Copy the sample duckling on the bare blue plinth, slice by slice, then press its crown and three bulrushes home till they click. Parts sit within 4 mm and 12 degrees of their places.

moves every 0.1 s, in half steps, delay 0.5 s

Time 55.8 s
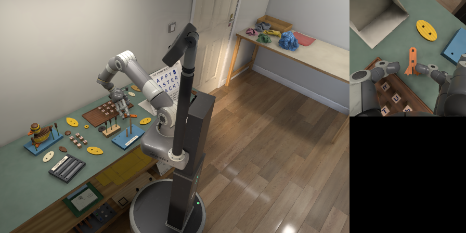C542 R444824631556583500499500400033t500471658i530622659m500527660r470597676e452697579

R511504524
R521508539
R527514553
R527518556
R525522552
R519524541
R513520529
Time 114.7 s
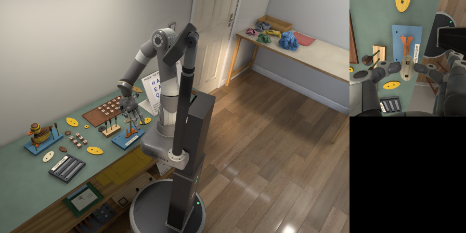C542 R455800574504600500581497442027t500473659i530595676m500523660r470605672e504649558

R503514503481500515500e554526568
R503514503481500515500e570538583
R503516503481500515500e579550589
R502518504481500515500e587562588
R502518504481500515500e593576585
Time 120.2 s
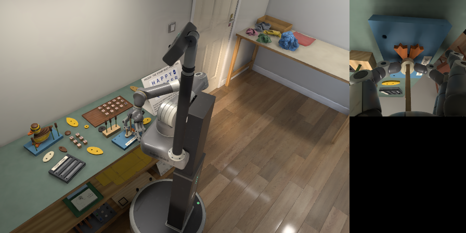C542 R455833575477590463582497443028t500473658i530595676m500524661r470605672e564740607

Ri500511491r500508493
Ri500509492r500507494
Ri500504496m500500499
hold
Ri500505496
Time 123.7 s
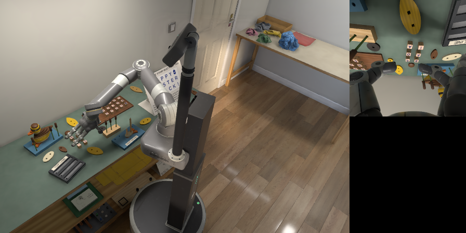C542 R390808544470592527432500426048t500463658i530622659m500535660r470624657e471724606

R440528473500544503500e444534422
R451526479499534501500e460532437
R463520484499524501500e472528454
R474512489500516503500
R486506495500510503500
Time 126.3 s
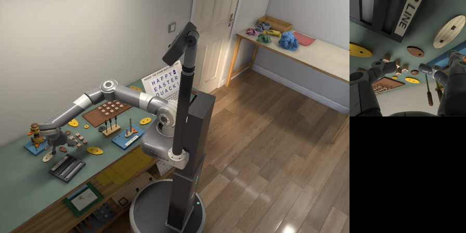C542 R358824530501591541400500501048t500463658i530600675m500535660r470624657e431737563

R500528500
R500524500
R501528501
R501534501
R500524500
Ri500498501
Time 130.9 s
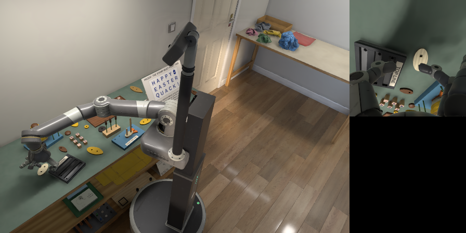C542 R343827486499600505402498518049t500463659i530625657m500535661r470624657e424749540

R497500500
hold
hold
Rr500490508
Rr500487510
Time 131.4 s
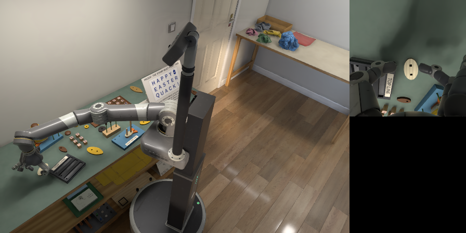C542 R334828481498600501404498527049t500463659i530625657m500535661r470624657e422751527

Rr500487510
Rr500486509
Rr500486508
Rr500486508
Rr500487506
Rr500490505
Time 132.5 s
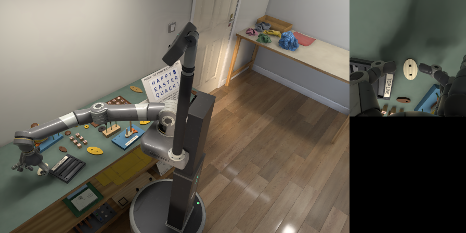C542 R334829481497600501404497527049t500463659i530625657m500535661r470595676e422751528

R528502485499512499500e503512523
R541504481499518499500e504516531
R546506475497522497500e505516530
R546514475498522496500e508522521
R542520476500520497500
R534520482499514499500
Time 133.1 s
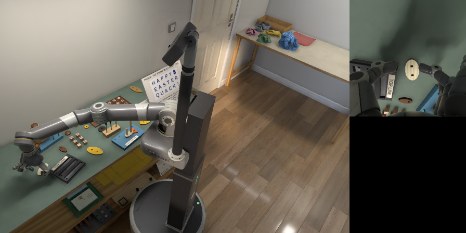C542 R336829480498600501405498530049t500463659i530625657m500535661r470590678e422751528

R524522489499508499500
R510526496
R503528497500502500500
R501520499
hold
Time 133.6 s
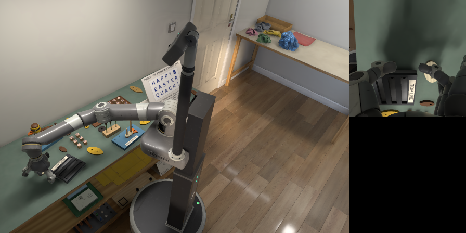C542 R348832473499600500412499548049t500463659i530625657m500535661r470590678e424756536

Rr500496502
Rr500494503
R500508500r500493504
R501508484
R501510467r500492504
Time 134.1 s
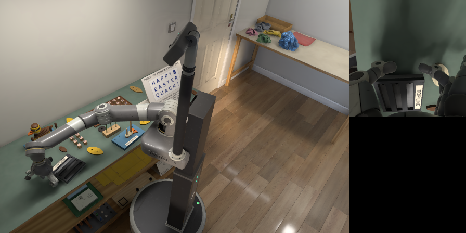C542 R350837472498600501414498551049t500463659i530625657m500535661r470593677e425759536

R503510456r500490504
R504510452r500491503
R506510453r500493503e498510459
R505510457r500494502e500514462
R504506473r500493503e499506477
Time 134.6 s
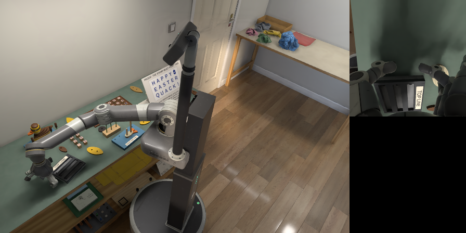C542 R350837470498600502414497551049t500463659i530625657m500535661r470593678e425759535

R503500489r500492503e498498493
R503488497e497498500
R501474499
R500466500r500495502
R499464501
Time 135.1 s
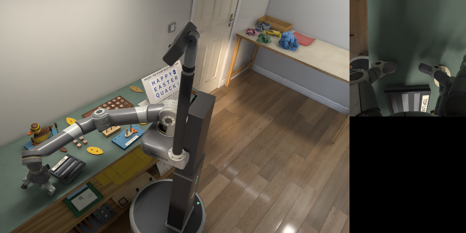C542 R350838459498600502414497551049t500463659i530625657m500535661r470596676e424759525

R501478501
hold
R500500500
hold
R499498501r500536478
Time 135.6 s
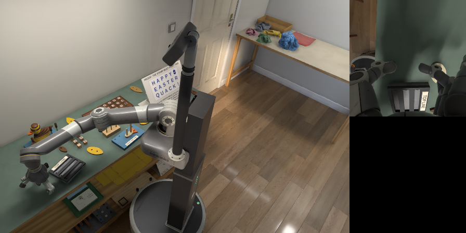C542 R351832458499600500414499551049t500463659i530625657m500535661r470588679e423757525

R490492513500492500500
R478488526501484501500r500529481
R467488540501478501500
R462494546501474501500r500504497
R459500549500474503500e499496504
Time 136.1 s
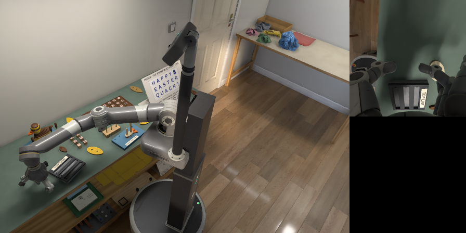C542 R351830458499600500414500551049t500463659i530625657m500535661r470588679e423755526

R460502548500474503500
R466502542501478501500
R473502532501482501500
R482502522501488501500
R488500516500492500500
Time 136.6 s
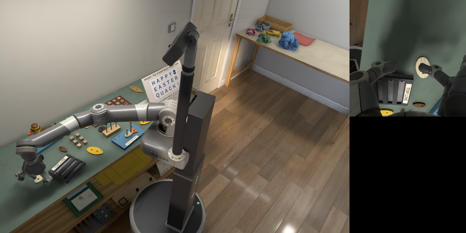C542 R343828467498600501406498534049t500463659i530625657m500535661r470624657e422752527

hold
R499500501
hold
hold
R500526506500496503500t500501499m500500499
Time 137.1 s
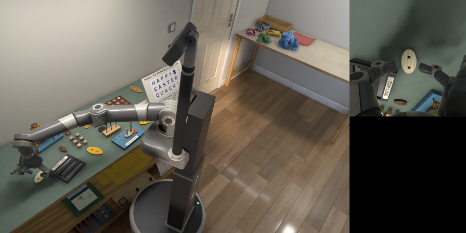C542 R335829476498600501401498517049t500463659i530625657m500535661r470624657e422750525

R499550510500492503500
R500552508e506536497
R500540503e506528494
R500530500501498501500
R499518501
hold
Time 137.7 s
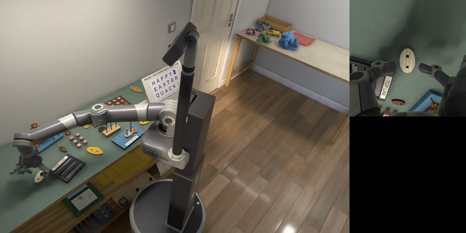C542 R335830477497600500401497514049t500463659i530625657m500535661r470624657e422751525

hold
hold
hold
Rt500503500m500496500
Rt500504500m500495500
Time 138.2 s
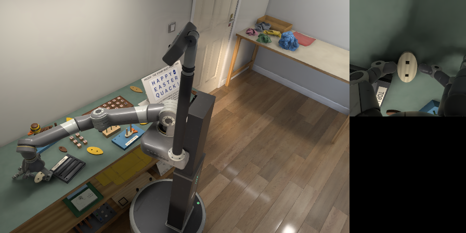C542 R334841479497600501401496511048t500464658i530625657m500534660r470624657e423757523

Rm500495500
Rt500505500m500495500
Rt500506500m500495500
Rt500502499i500499500m500499499
R500502500t500503498i500496503m500495498r500495504
Ri500493506r500493506
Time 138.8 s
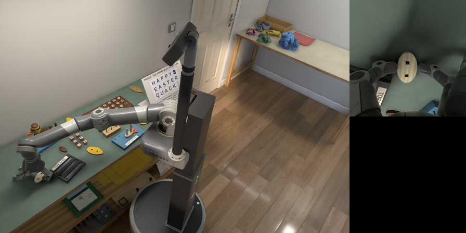C542 R334841479496600501401496511042t500466658i530625657m500531660r470624657e423757524

Ri500492506m500494498r500492506
Ri500492506r500492506
Ri500492506r500492506
Ri500492505r500492505
Ri500492505r500492505
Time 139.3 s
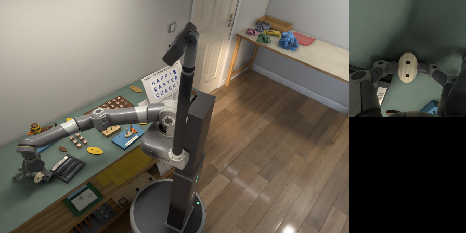C542 R334841479496600501401496511039t500468658i530622659m500530660r470622659e423757524

Rt500505499i500492505m500492498r500492505
R501494501t500507498m500489496r500496503
R503484503i500498501m500488496r500499501
R503472506499498499500t500508497i500501500m500487495
R505460513499494499500t500509496m500486494
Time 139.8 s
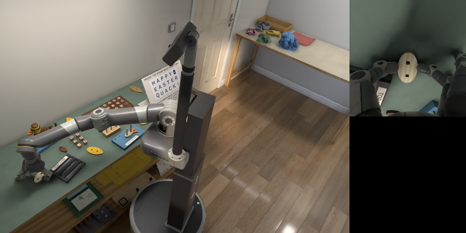C542 R334841479496600501401496511039t500468658i530610668m500530660r470610668e423757524

R511450527500488500500i500501500
R519442543500480500500t500510496i500498501m500485494r500499500e506474578
R531448566500468500500e512482597
R539456584500460500500t500511495m500483493r500498501
R545466592500456497500i500498501r500498501
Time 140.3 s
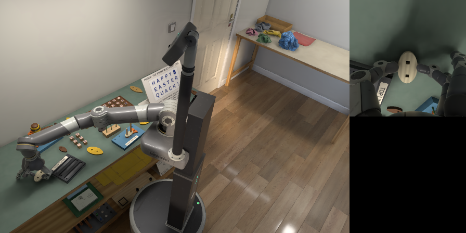C542 R335837479496600500401496510039t500468658i530606671m500530660r470605671e423756526

R548470595500454497500t500512495i500497501m500482492r500497501e535478602
R549472594500454497500e544482599
R552474593500452497500t500513494i500497502m500480491r500497502e546472594
R555472591501452496500e547468584
R557470588500452497500t500514494i500497502m500479490r500497502e552468579
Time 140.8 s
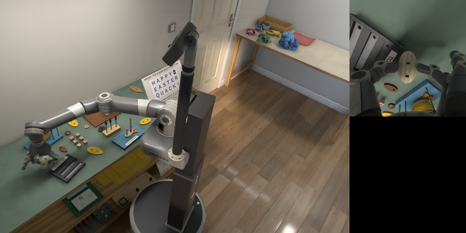C542 R342823496495600500402495483038t500468658i530604672m500530660r470604672e426749549

R560472585501450499500e559468578
R563474585501450499500t500515493i500497501m500478489r500496502e563470573
R567472580500450497500
R571470576500450497500i500497501r500497501e574462565
R577472570501450499500e578466560
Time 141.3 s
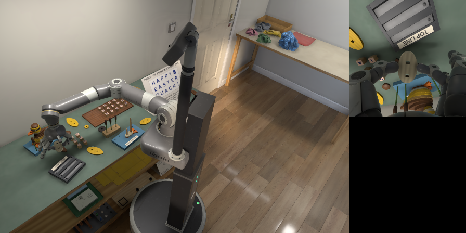C542 R357815520496600498419495441038t500468659i530600674m500530660r470600674e438743577

R581472566501450499500e581464555
R582470562500448497500e579462548
R586472557500448497500e582468542
R589472552501450499500e590464539
R593474547501450499500e591464532
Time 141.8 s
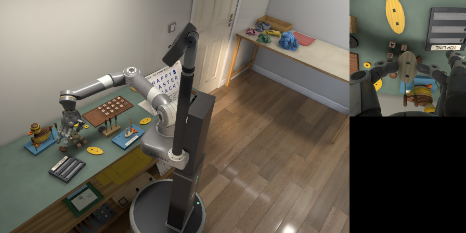C542 R375808542497600497456496410038t500468659i530596676m500530660r470595676e458734597

R596476544500450497500e594462526
R599480539500450497500e597464520
R600482534500450497500e601466516
R600482531500452497500e604470510
R601484530501452499500e608470503
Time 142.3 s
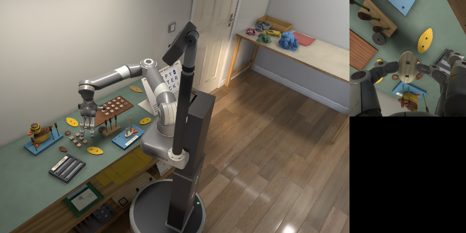C542 R399800558498600497503497400038t500468659i530596676m500530660r470595676e482725611

R601488527501452499500e609472496
R595494522499456499500e602476489
R584500519500462497500e592482488
R570504517500468497500
R555506511500476497500
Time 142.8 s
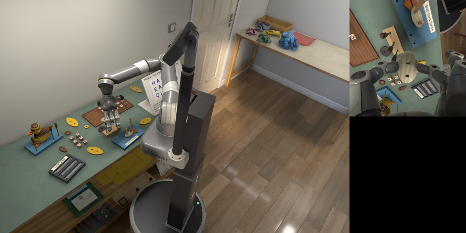C542 R427795568500600497548497412038t500468659i530596676m500530660r470595676e510716616

R537506508500484500500
R523504505500490500500
R511502503500494497500
hold
hold
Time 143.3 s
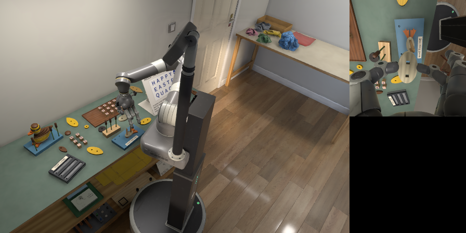C542 R450795573502600497577497436038t500468659i530596676m500530660r470595676e537710614

R499504501504500498500
R497506503507500496500
R497508500506500497500
R499508501
R501508501
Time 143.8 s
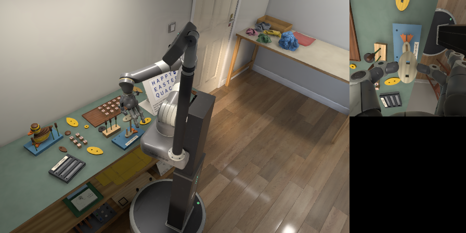C542 R455796574503600497581496442038t500468659i530596676m500530660r470595676e543709612

R501508499e502512504
R500510497
R499508499
R499508499
R500508500
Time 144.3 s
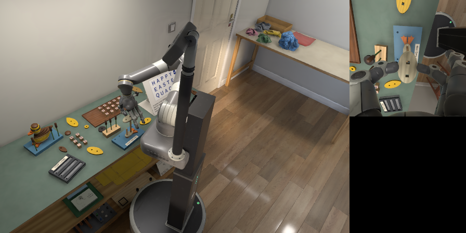C542 R454798574505600501581497441038t500468659i530596676m500530660r470595676e540707612

R499506501
hold
hold
R500508503486498509500
R502516504475498518500
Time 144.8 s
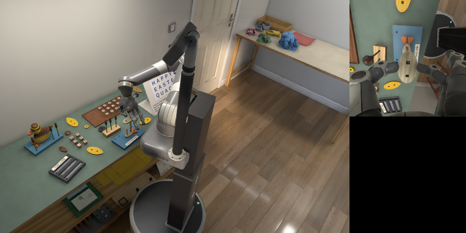C542 R454800574505600501581497441038t500468659i530596676m500530660r470595676e539709613

R503520506471500522500e590582489
R502522504471500522500
R502526504472500521500
R502526504472500521500i500499501m500478491
R502526504471500522500
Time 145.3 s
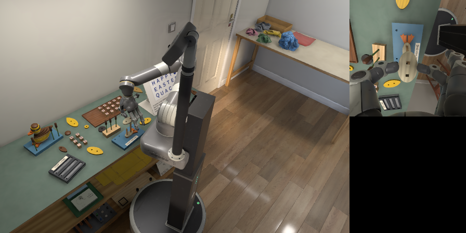C542 R454802574500600494582496442038t500468659i530596676m500530660r470595676e542712613

R502528504472500521500e556584467
R502528504474500519500e543572469
R500520506481500515500e531526479
R502508504490502507500m500476489e511496491
R500502503e506494497
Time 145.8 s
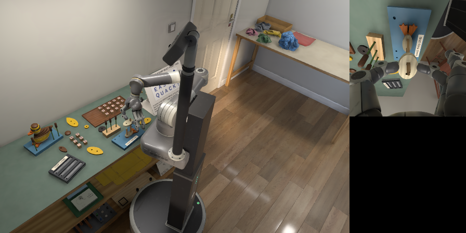C542 R455807574481593468582497443038t500469658i530595676m500530660r470595676e564732608

Re500496500
hold
hold
R500506503508500494500
R499512501514498488500
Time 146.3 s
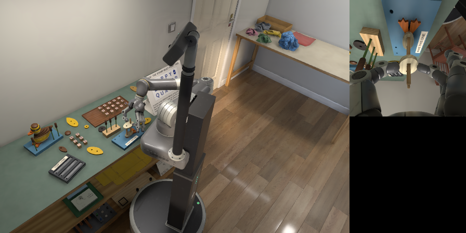C542 R455812575470583453582498443038t500470658i530595677m500531661r470595676e573744602

R499510501511498491500
hold
hold
R500504503503500497500
R500508503504500496500
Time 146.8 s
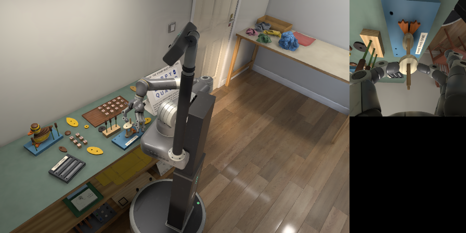C542 R455813575472585456582497443038t500470658i530595677m500531661r470595676e573742602

R500510503
R501510501
R501512501
R500514503
hold
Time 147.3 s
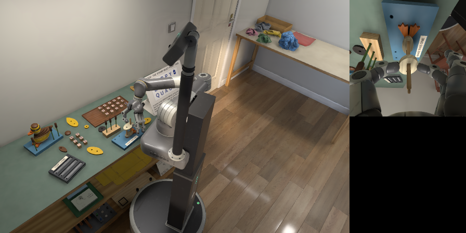C542 R455814575476588460582497443038t500470658i530595677m500531661r470595676e569739605

hold
hold
R501516501t500512494m500475487e501516499
R501532501
R501540501
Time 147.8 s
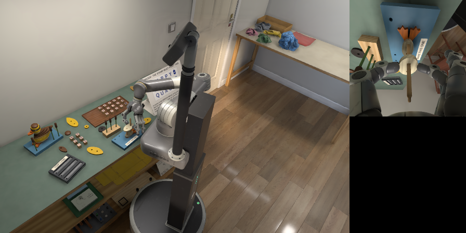C542 R455818575476588460582496443038t500470658i530595677m500531661r470595676e568739605

R499540501
R499550501m500477490
R497546500
R497530497e497522500
R496514496t500510497m500485494e496512502
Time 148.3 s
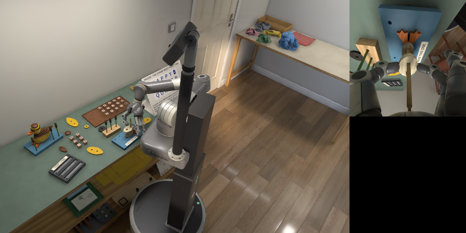C542 R455821575476588460582497443038t500469657i530595677m500530660r470595676e568742605

R500504500t500508499m500493500e496500502
R499502501t500507500
Rt500508499m500491499
Rt500509498m500488496
Rt500506498m500490496
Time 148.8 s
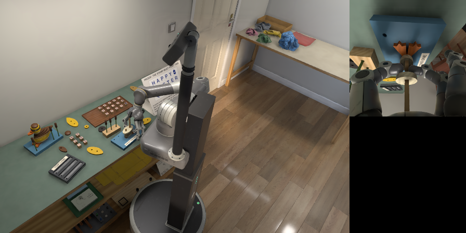C542 R455831575476588460582496443008t500480653i530595677m500511651r470595676e568747605

Rt500502499m500496498
Rt500499499m500500499
Rt500497499m500502499
Rt500496501m500504500
Rt500495501m500505500
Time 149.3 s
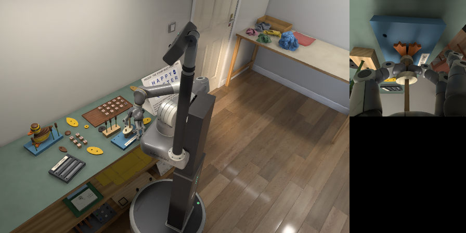C542 R455830575476589460582497443003t500484655i530595677m500511655r470595676e567746605

Rt500486502i500515492m500515503r500514493
Rt500483504i500517491m500519505r500517491
Rt500485504i500517490m500516505r500517490
Ri500514490m500510503r500516489
Ri500511492r500513490
Ri500510491m500502501r500510492
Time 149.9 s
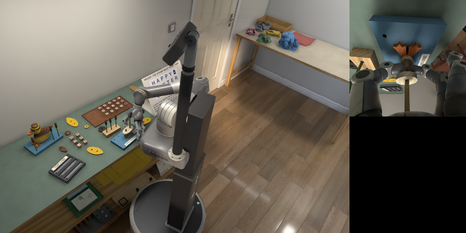C542 R455831575476589460582497443010t500481654i530595677m500514654r470595676e567747605

Rt500499500i500507494
hold
hold
Rt500498503m500503504
hold
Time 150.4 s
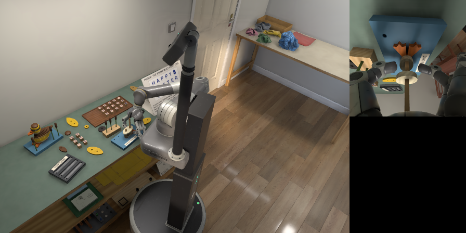C542 R455831575476589460582497443046t500464658i530618663m500533659r470619662e567747605

hold
hold
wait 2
R499484499503500500500
R497468497507500498500
R496462496508500500500
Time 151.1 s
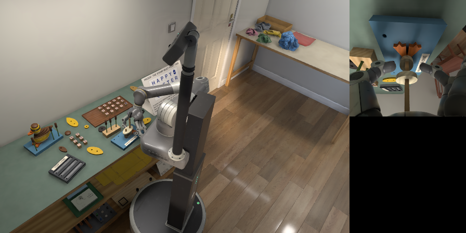C542 R455831575476589460582497443053t500461661i530625657m500537664r470624658e567747605

R496466496507500498500e496478504
R497480497504500498500e494492503
R497494500
hold
hold
Rt500502498m500496496
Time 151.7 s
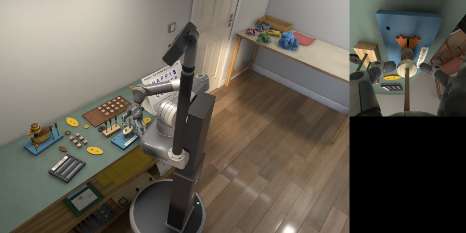C542 R454824574477591465582499443053t500461661i530625657m500537664r470624657e567742606

Rt500503497m500497499
Rt500506496i500496503m500492498r500496503
Rt500501500i500499500m500499500r500501500
Rt500503500i500496503m500494497r500497503
Rt500508497i500494505m500488493r500493505
Rt500499499i500503498m500502499r500502499
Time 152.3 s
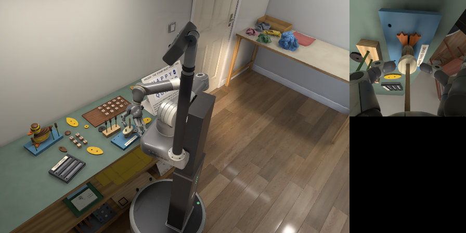C542 R454823574477591466582499443052t500461661i530625657m500537663r470624657e566741606

hold
Rm500506501
hold
Rm500501500
Rt500502500m500496500
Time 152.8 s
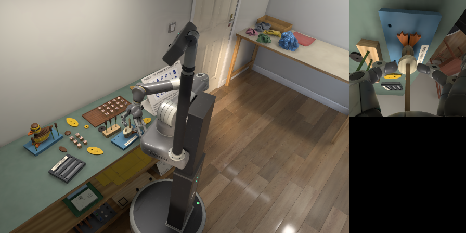C542 R454823574477591466582499443039t500467658i530620660m500529659r470621660e566741606

Rt500503500m500495500
Rt500503500m500495500
Rt500506500m500495500
Rt500506500m500495500
Rm500495500
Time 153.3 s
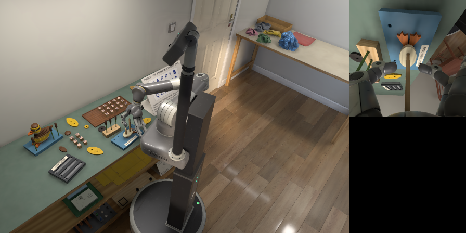C542 R454823574477591466582499443047t500464658i530625657m500534660r470623658e566741606

Rt500504500m500495500
Rm500495500
Rt500503500m500495500
Rt500503500m500495500
Rt500504500m500495500
